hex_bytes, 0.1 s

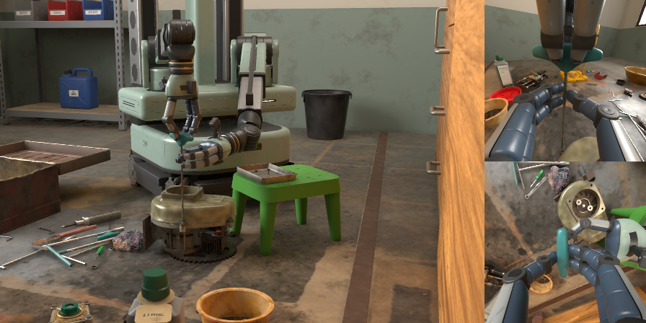R -148 241 1453, 0 100 1, 67 0 74, 10, tips 0 -17 145, 12 11 146, -12 10 146. L -147 308 1456, -67 11 -74, -74 0 67, 1, tips 0 9 145, 12 -9 147, -12 -9 147. Camera 585, 0 21 98, 100 0 0

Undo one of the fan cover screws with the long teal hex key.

8048007F580080281CFFF80078484980085E83180086283C800800800800800800FFF800800800800800800800800800
